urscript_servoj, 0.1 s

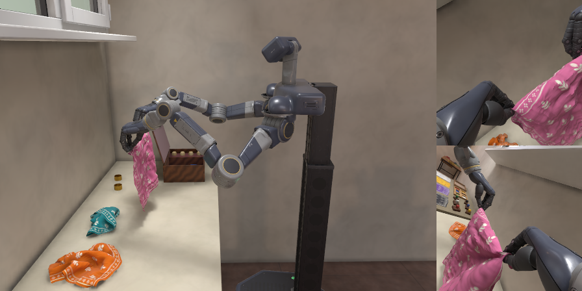R joints 10 82 -55 53 88 -53 -27, 676 71 1172, 24 39 -89, 46 76 46, 0, tips 14 41 125, 22 51 126, 6 51 126, -13 47 122, -28 49 109. L joints 50 73 -48 84 56 -72 16, 642 295 1162, 30 -15 -94, -95 4 -31, 0, tips 14 -46 123, 21 -52 126, 4 -47 125, -12 -47 122, -28 -49 109. Torso joints 614. Base. Camera 164 1476 1542, 11 -95 -29, -99 -12 0
servoj([0.1758, 1.4395, -0.9654, 0.9335, 1.5347, -0.9181, -0.4779]) # right
rq_move(255) # right
set_thumb([0.014, 0.041, 0.125]) # right
set_index([0.022, 0.051, 0.126]) # right
set_middle([0.006, 0.051, 0.126]) # right
set_ring([-0.013, 0.047, 0.122]) # right
set_little([-0.028, 0.049, 0.109]) # right
servoj([0.8647, 1.2733, -0.8406, 1.4593, 0.9715, -1.2518, 0.2852]) # left
rq_move(255) # left
set_thumb([0.014, -0.046, 0.123]) # left
set_index([0.021, -0.052, 0.126]) # left
set_middle([0.004, -0.047, 0.125]) # left
set_ring([-0.012, -0.047, 0.122]) # left
set_little([-0.028, -0.049, 0.109]) # left
set_torso([0.614])
set_base([0.000, 0.000, 0.0000])

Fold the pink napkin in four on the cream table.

servoj([0.1562, 1.4429, -1.0197, 0.9298, 1.4337, -0.8513, -0.3428]) # right
set_thumb([0.020, 0.083, 0.100]) # right
set_index([0.018, 0.026, 0.113]) # right
set_middle([0.005, 0.038, 0.119]) # right
set_ring([-0.013, 0.046, 0.122]) # right
set_little([-0.027, 0.049, 0.109]) # right
servoj([0.8445, 1.3032, -0.8760, 1.4228, 0.9102, -1.2181, 0.3138]) # left
set_thumb([0.020, -0.081, 0.102]) # left
set_index([0.019, -0.027, 0.114]) # left
set_middle([0.005, -0.037, 0.119]) # left
set_ring([-0.012, -0.048, 0.122]) # left
set_torso([0.613])
set_base([0.000, 0.000, 0.0004])
